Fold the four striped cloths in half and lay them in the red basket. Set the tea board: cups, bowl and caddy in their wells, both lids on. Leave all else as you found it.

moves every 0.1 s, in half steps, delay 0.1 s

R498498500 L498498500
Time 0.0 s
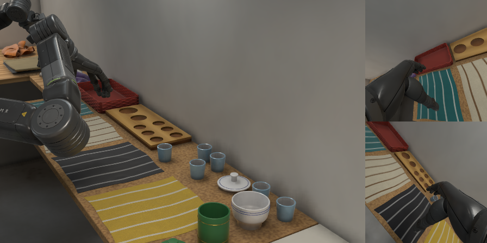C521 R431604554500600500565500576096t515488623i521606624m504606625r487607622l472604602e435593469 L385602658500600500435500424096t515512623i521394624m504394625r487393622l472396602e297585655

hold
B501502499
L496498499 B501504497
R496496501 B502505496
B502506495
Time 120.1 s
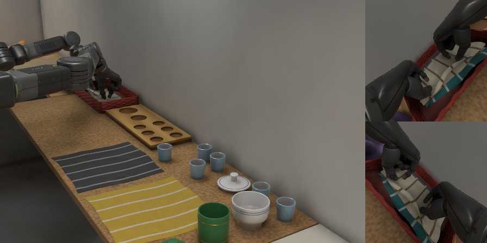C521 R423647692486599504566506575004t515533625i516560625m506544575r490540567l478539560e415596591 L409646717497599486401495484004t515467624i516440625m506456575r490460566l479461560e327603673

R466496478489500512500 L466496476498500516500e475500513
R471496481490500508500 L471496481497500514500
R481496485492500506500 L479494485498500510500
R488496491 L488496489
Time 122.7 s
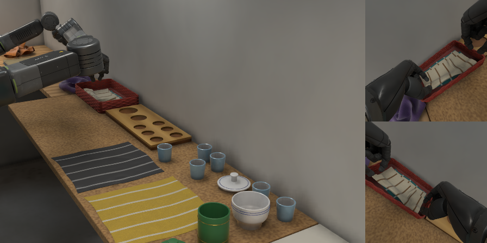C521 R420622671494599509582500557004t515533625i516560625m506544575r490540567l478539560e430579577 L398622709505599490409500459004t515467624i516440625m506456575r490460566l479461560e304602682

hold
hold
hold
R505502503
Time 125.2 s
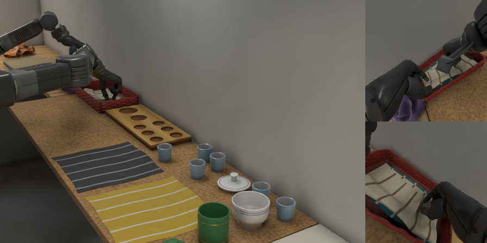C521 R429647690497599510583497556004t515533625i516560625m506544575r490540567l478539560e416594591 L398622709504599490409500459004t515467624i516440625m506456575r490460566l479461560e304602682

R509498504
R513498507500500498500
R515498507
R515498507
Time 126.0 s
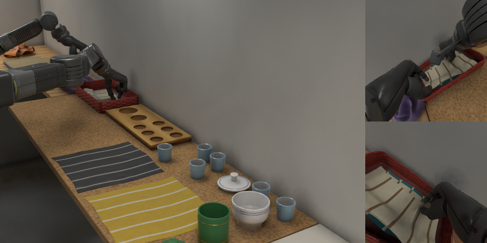C521 R434648694497599510583497556004t515533625i516560625m506544575r490540567l478539560e409595595 L398622709504599490409500459004t515467624i516440625m506456575r490460566l479461560e304602682

R504496499
hold
hold
R501496496
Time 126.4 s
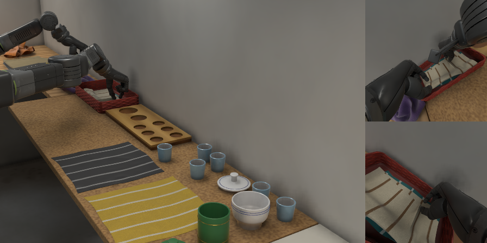C521 R435648695497599510583496556004t515533625i516560625m506544575r490540567l478539560e409595596 L398622709504599490409500459004t515467624i516440625m506456575r490460566l479461560e304602682

hold
R499494496t500495500i500505500
R497488495t500490500i500510500
R497482495502502500500
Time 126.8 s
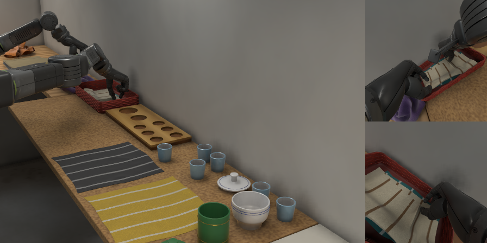C521 R435647695497599510583496556010t515529625i516564625m506544575r490540567l478539560e409595596 L398622709504599490409500459004t515467624i516440625m506456575r490460566l479461560e304602682

R497476495
R493476494i499502500
R489476495
R487480495
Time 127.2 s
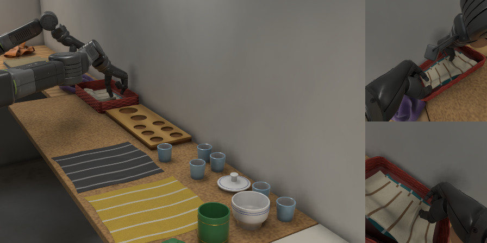C521 R434643695497599511583496555018t515524625i515570625m506544575r490540567l478539560e410593595 L398622709504599490409500459004t515467624i516440625m506456575r490460566l479461560e304602682

R487486495
R489492495
hold
hold
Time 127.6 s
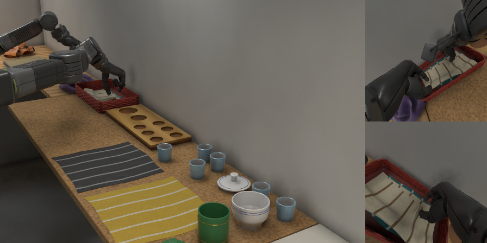C521 R432641694497599511583496555018t515524625i515570625m506544575r490540567l478539560e410592595 L398622709504599490409500459004t515467624i516440625m506456575r490460566l479461560e304602682

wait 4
R497498495
hold
hold
R501496494
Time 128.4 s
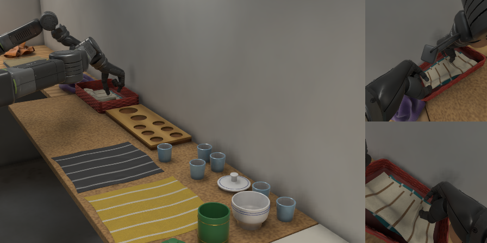C521 R432642694497599511583496555018t515524625i515570625m506544575r490540567l478539560e410592595 L398622709504599490409500459004t515467624i516440625m506456575r490460566l479461560e304602682

hold
R501498494499498504500t500495500i500505500
R499502494498494510500
R498508491495492513500
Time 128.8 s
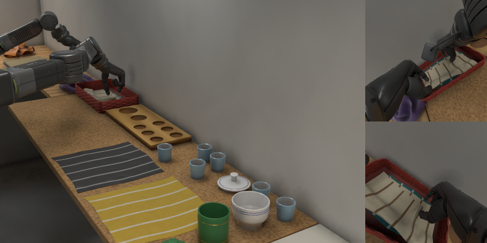C521 R432642694493599510582500557025t515520625i515574625m506544575r490540567l478539560e411592595 L398622709504599490409500459004t515467624i516440625m506456575r490460566l479461560e304602682

R498514491495490515500
R498518491497492512500
R499522494499496506500
R499520494
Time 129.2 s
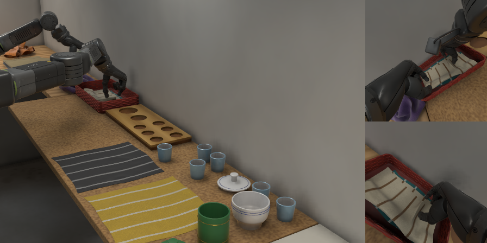C521 R431645693486599507579507561026t515519625i515575625m506544575r490540567l478539560e411594595 L398622709504599490409500459004t515467624i516440625m506456575r490460566l479461560e304602682

R499518496
R499512496
hold
hold
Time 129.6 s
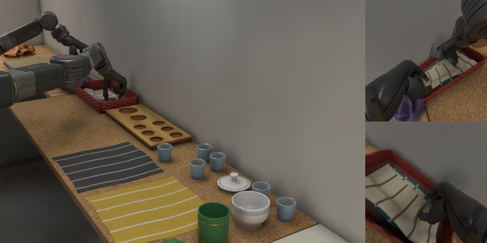C521 R431649693486599507579507561026t515519625i515575625m506544575r490540567l478539560e410596595 L398622709504599490409500459004t515467624i516440625m506456575r490460566l479461560e304602682

hold
Rt500505500i500498500
Rt500507500i500495500
Rt500507500
Rt500506500i500495500
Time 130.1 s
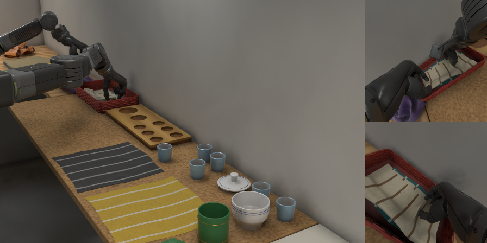C521 R431649693486599507579507561017t515526625i515571625m506544574r490540567l478539560e410596595 L398622709504599490409500459004t515467624i516440625m506456575r490460566l479461560e304602682

Rt500505500i500495500
Rt500505500i500495500
Rt500505500i500495500
Rt500505500i500495500
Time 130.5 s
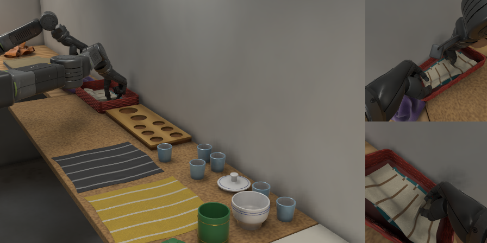C521 R431649693486599507579507561009t515531625i516566626m506544574r490540567l478539560e410596595 L398622709504599490409500459004t515467624i516440625m506456575r490460566l479461560e304602682

Rt500505500i500495500
Rt500505500i500495500
Rt500505500i500495500
Rt500505500i501494500
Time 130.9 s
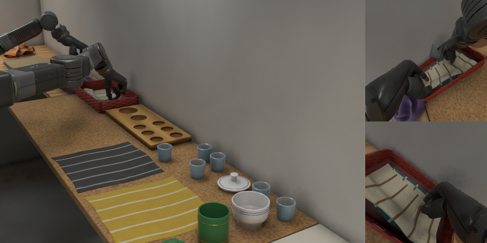C521 R431649693486599507579507561000t515537625i516559626m506544574r490540567l478539560e410596595 L398622709504599490409500459004t515467624i516440625m506456575r490460566l479461560e304602682

Rt500506500i501494500
Rt500507500i501494500
Rt500506499i501494499
Rt500507499i501492498
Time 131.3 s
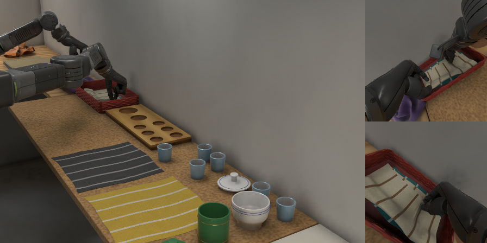C521 R431649693486599507579507561000t515541626i517555627m506544575r490540567l478539560e410596595 L398622709504599490409500459004t515467624i516440625m506456575r490460566l479461560e304602682

Rt500506498i500494498
Rt501511496i502488496m500500498r500500498l501500499
Rt502518494i503482494m500500497r500500497l501500497
Rt502520493i504480492m500500497r500500497
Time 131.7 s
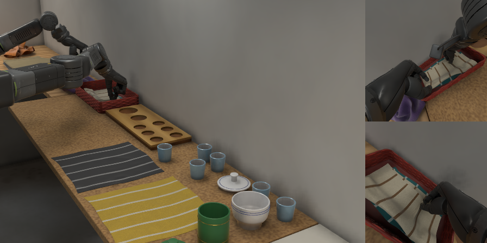C521 R431649693486599507579507561000t515541626i517554626m506544573r490540565l479539559e410596595 L398622709504599490409500459004t515467624i516440625m506456575r490460566l479461560e304602682

Rm500500497r500500497l501500497
Rm500500497r500500497
Rm500500497r500500497l500500498
Rm500500497r500500497l500500498
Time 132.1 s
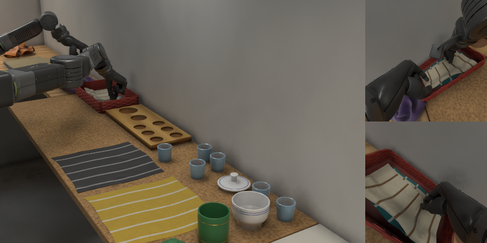C521 R431649693486599507579507561000t515542626i516554626m506544568r490540561l479539555e410596595 L398622709504599490409500459004t515467624i516440625m506456575r490460566l479461560e304602682

Rm501500497r500500497l500500498
Rm501500497r500501497l500501498
Rm500500497l500501498
Rm500500497
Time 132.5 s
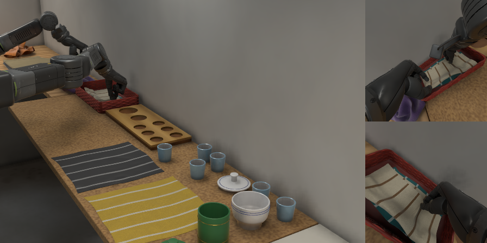C521 R431649693486599507579507561000t515542626i516554626m506544565r490541558l479540552e410596595 L398622709504599490409500459004t515467624i516440625m506456575r490460566l479461560e304602682

Rm500501498r499501499l500501499
Rl500501499
Rm500501499r500501499
Rr500501499
hold
Rr500502499
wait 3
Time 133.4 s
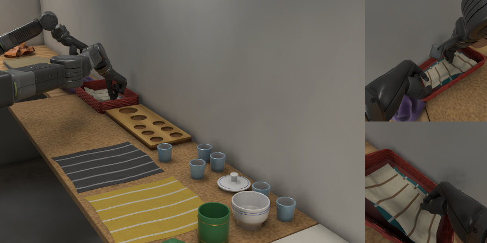C521 R431649693486599507579507561000t515542626i516554626m507545562r490543556l478541551e410596595 L398622709504599490409500459004t515467624i516440625m506456575r490460566l479461560e304602682

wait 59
R501496496502502498500
R503494497505502495500
R506490499508504492500
R508490500509506488500
R510492502509506488500
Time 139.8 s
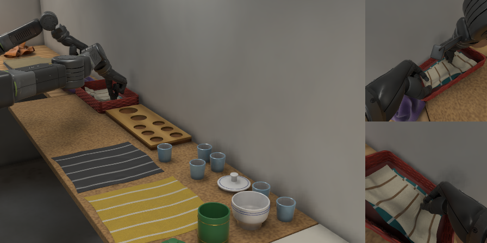C521 R433648694492599511581500559000t515542626i516554626m507545562r490543556l478541551e412595593 L398622709504599490409500459004t515467624i516440625m506456575r490460566l479461560e304602682

R508494502509504486500
R510496502509504486500
R510496502509504486500
R510498502507504485500
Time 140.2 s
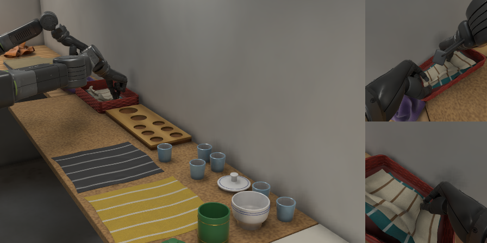C521 R435647695501598517582489556000t515542626i516554626m507545562r490543556l478541551e413595593 L398622709504599490409500459004t515467624i516440625m506456575r490460566l479461560e304602682

R510498502507504485500
R508498502507504489500
R506498499506502491500
hold
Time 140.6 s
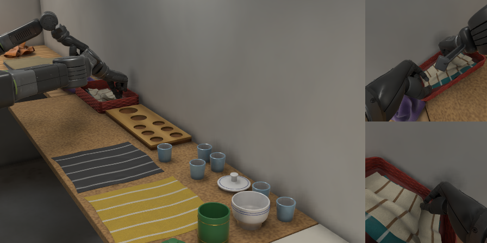C521 R437647696509597521582480553000t515541626i516553626m507545562r490543556l478541551e413596593 L398622709504599490409500459004t515467624i516440625m506456575r490460566l479461560e304602682

Ri503481493
hold
hold
hold
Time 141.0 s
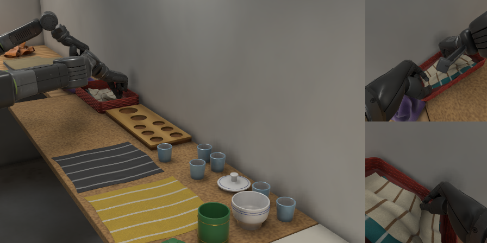C521 R437647696510597522582479554000t515541626i520552626m507545562r490543556l478541551e414596592 L398622709504599490409500459004t515467624i516440625m506456575r490460566l479461560e304602682

Rt502520493
Rt503521493i500483492
hold
hold
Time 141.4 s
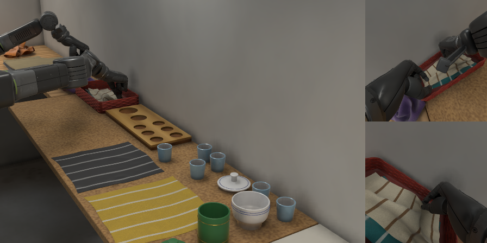C521 R437647696510597522582479554000t511543625i517552626m507545562r490543556l478541551e414596592 L398622709504599490409500459004t515467624i516440625m506456575r490460566l479461560e304602682

hold
hold
hold
R498496498t506518494i503481493
R498496498500500498500t505511497i502488496m500499503r500499502l500500501
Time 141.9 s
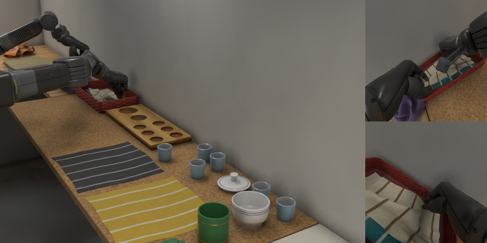C521 R437647696510597522582479553000t510544625i517552626m507546562r490543556l478541551e414596593 L398622709504599490409500459004t515467624i516440625m506456575r490460566l479461560e304602682

R498494498t505496499i500502499r500497506l500499503
R499494496501500496500t504488500i497512500m500499510r500497508l500499505
R497492495t505487499i497515500m500500506r500499507l500499504
Rt503489499i498514499m500500506r500500504
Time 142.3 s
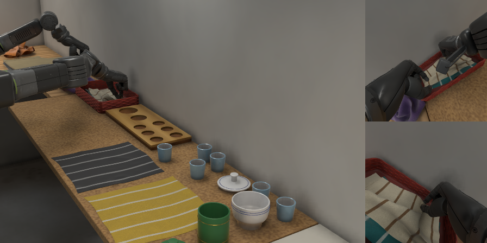C521 R437646696512597522581477553007t515532625i515562626m507544571r490540564l478540556e414595592 L398622709504599490409500459004t515467624i516440625m506456575r490460566l479461560e304602682

R498494498502500498500t500495499i499506499l500500502
Ri500501500r500500501
R499496496i500499500m500499501
Ri500499500l501499502
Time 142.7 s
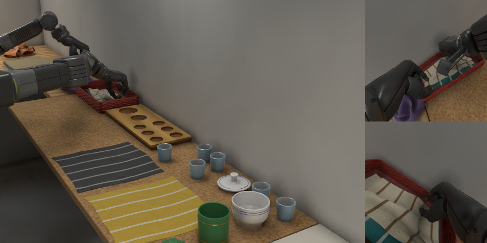C521 R437646696513596523581476553011t515529624i515566625m507544574r490540566l478540558e414595592 L398622709504599490409500459004t515467624i516440625m506456575r490460566l479461560e304602682

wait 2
Ri500499500
R498496498t501505499i501494499m500500499r500500499l500500499
R499486494t500501500i500498500m499500500r499500500l500500501
R498472491i500501500r500500501l500500501
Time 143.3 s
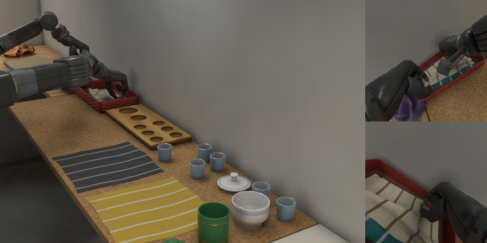C521 R436646696513596523581476553007t515531624i516562625m506543573r490540565l479539559e414595592 L398622709504599490409500459004t515467624i516440625m506456575r490460566l479461560e304602682

R498456483498500502500t500498501m500500501r500500501
R494448480497500505500
R493448476496500507500
R488454473496500507500
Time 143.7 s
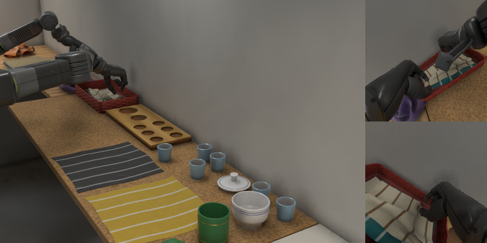C521 R435637693511597522582479554010t515529624i515564625m506543574r490540566l479539560e418589590 L398622709504599490409500459004t515467624i516440625m506456575r490460566l479461560e304602682

R485458468494500507500
R481458465494500507500
R478460462494500507500
R474462459492500508500
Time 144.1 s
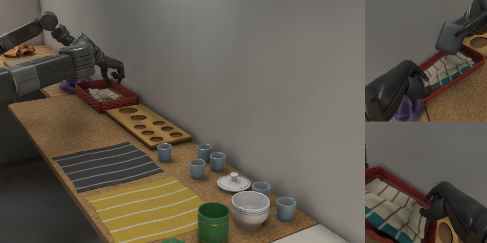C521 R433630688507598519583484554010t515529624i515564625m507543574r490540566l479539560e422584585 L398622709504599490409500459004t515467624i516440625m506456575r490460566l479461560e304602682

R469468454492500510500
R468470452492498510500
R463474446492498510500e522490476
R463478446492498510500
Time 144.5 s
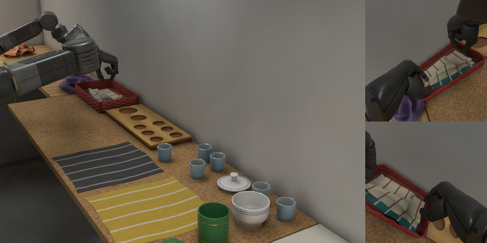C521 R426625679501599514583492555010t515529624i515564625m507543574r490540566l479539560e426580580 L398622709504599490409500459004t515467624i516440625m506456575r490460566l479461560e304602682

R465484453492498510500
R473490463494500509500
R484494478495500505500
R494498490498500502500
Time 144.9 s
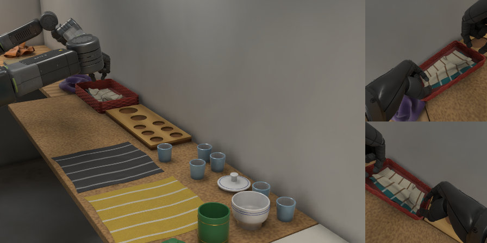C521 R420622671495599509583499556010t515529624i515564625m507543574r490540566l479539560e429578577 L398622709504599490409500459004t515467624i516440625m506456575r490460566l479461560e304602682

hold
hold
hold
hold
L508498500502502498500
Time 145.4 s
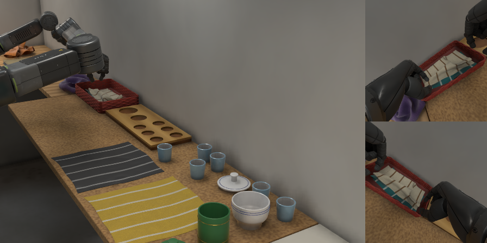C521 R420622671495600508583500556010t515529624i515564625m507543574r490540566l479539560e429578577 L398622709504599490409500459004t515467624i516440625m506456575r490460566l479461560e304602682

L520500502
L534502504501504496500
L542504505501506494500
L544508506502508492500
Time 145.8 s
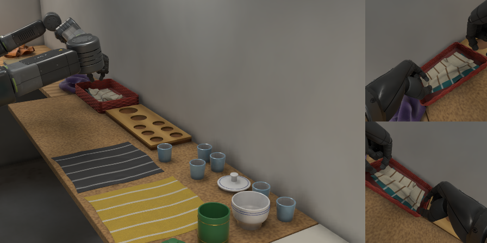C521 R420622671495600508583500556010t515529624i515564625m507543574r490540566l479539560e429578577 L405623710507599491408503462004t515467624i516440625m506456575r490460566l479461560e309602681

L541512507504506493500
L539514507501506494500
L538516506501504494500
L536518506501504494500
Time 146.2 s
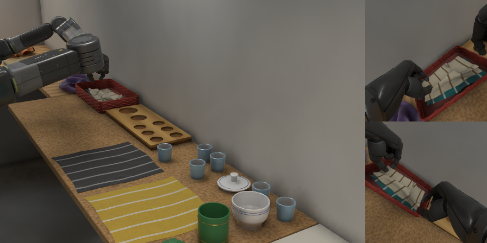C521 R420622671495600508583500556010t515529624i515564625m507543574r490540566l479539560e429578577 L412626712510599491406506465004t515467624i516440625m506456575r490460566l479461560e316603679

L531520507503502495500
L529522507503502497500
L525522508503502497500
L523522507
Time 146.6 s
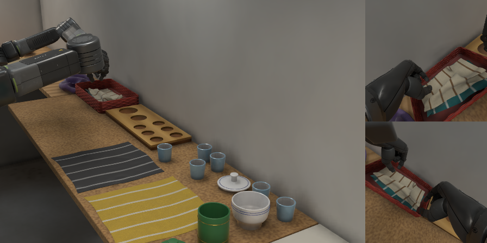C521 R420622671495600508583500556010t515529624i515564625m507543574r490540566l479539560e429578577 L419631714513599492406509467004t515467624i516440625m506456575r490460566l479461560e322603676

L521524507501500496500
L519530506
L519536506503500497500
L513536507
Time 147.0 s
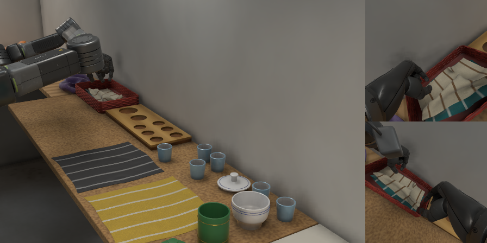C521 R420622671495600508583500556010t515529624i515564625m507543574r490540566l479539560e429578577 L423638716515599493406511468004t515467624i516440625m506456575r490460566l479461560e327605674

L509538504
L502542500
L497544495500500502500
L490530492499500504500
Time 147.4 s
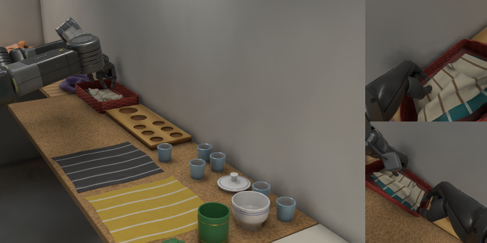C521 R420622671495600508583500556010t515529624i515564625m507543574r490540566l479539560e429578577 L423645717514599493406511468004t515467624i516440625m506456575r490460566l479461560e328608672

L482512488498500508500e490502506
L471500481498500510500e477500513
L462492477495500511500
L457492474495500511500
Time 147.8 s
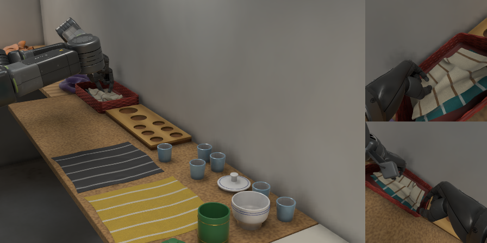C521 R420622671495600508583500556010t515529624i515564625m507543574r490540566l479539560e429578577 L417647714508599490406504467004t515467624i516440625m506456575r490460566l479461560e323609674

L457492474495500511500
L461492475495500511500
L466488478496500509500
L477480485
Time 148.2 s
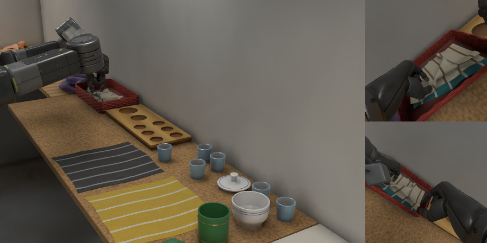C521 R420622671495600508583500556010t515529624i515564625m507543574r490540566l479539560e429578577 L410646709501599488406497467004t515467624i516440625m506456575r490460566l479461560e316610677

L486470491
L492460492500500498500
L494454492
L491452494
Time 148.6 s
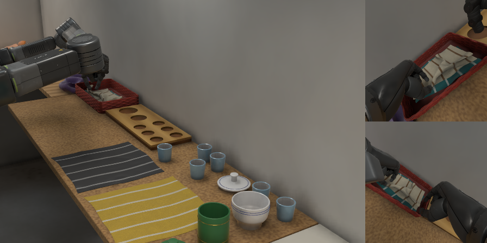C521 R420622671495600508583500556010t515529624i515564625m507543574r490540566l479539560e429578577 L408640708502599488406498467004t515467624i516440625m506456575r490460566l479461560e314608679

L489454495502498498500
L484458496
L482460498502496498500
L480460498500496498500
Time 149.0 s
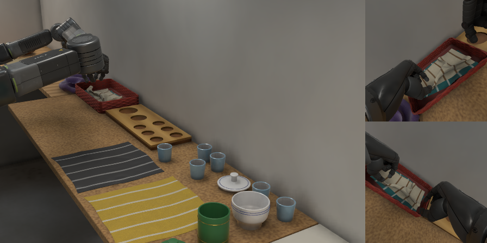C521 R420622671495600508583500556010t515529624i515564625m507543574r490540566l479539560e429578577 L406632708503599489406499466004t515467624i516440625m506456575r490460566l479461560e311606680

L476462499500494500500e479482510
L473462500502492500500
L473462502502492500500
L475468501502494500500
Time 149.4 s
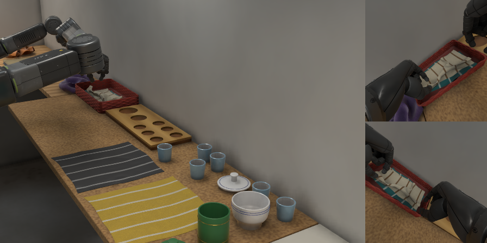C521 R420622671495600508583500556010t515529624i515564625m507543574r490540566l479539560e429579577 L400624709504599491408500461004t515467624i516440625m506456575r490460566l479461560e306603682

L480476499500496500500
hold
L497494497500498500500
hold
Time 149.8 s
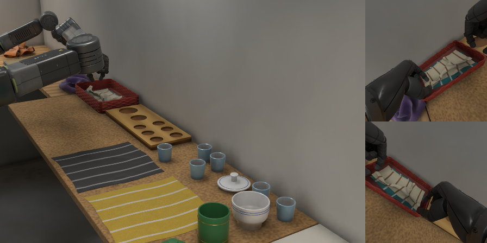C521 R420622671495600508583500556010t515529624i515564625m507543574r490540566l479539560e429579577 L398622709504599491409500459004t515467624i516440625m506456575r490460566l479461560e304602682

hold
hold
R501500506502498500500t500494500i500506500 L502500500500502500500t500506500i499493500
R501502515502494502500t500489500i500512500 L505502503498506500500t500512500i499488500
R502506527502492502500t500490500 L511506507496508499500t500514500i499486500
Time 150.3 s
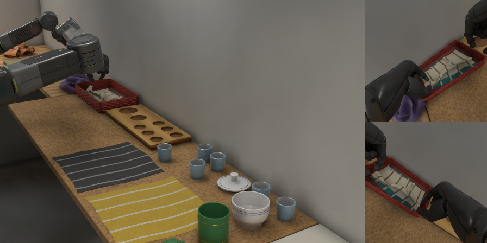C521 R420622672494599509582500557015t515526625i516568625m507543574r490540566l479539560e429579578 L398622709504599491409500460009t515470624i515436625m506456575r490460566l479461560e305602682

R503508533503490503500 L512510509496510499500
R504512536503490503500 L512512509498510500500i500495500
R503514531503490503500t500499500 L512514509498510500500
R504514530503490503500 L513514507498510500500
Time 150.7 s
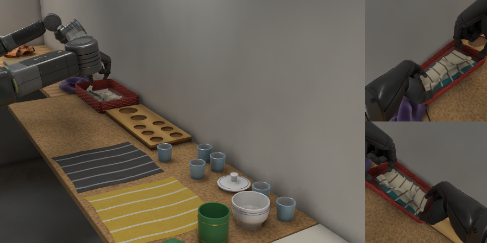C521 R420625678492599509579501562027t515518624i515576625m506543574r490540566l479539560e426582582 L401625712504599488406499466027t515482624i515424625m506456575r490460566l479461560e309602681

R506516528503492503500 L512516509498508500500
R506518526502492500500 L510518508498508498500
R507518522502494500500 L511520507498506498500
R508520520502494500500 L511520507498504500500
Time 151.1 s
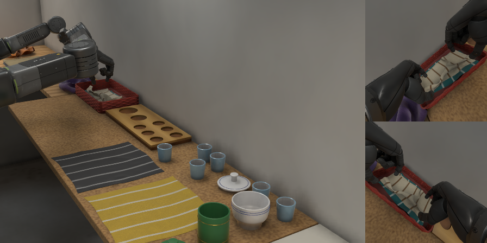C521 R421628684490599510575501566027t515518624i515576625m506543574r490540566l479539560e423585585 L403628714504599486404499471027t515482624i515424625m506456575r490460566l479461560e312603680

R510520519 L511520505498504500500
R509522514502496500500 L511520505
R509522512 L511522505500502500500
R510526508 L511524505
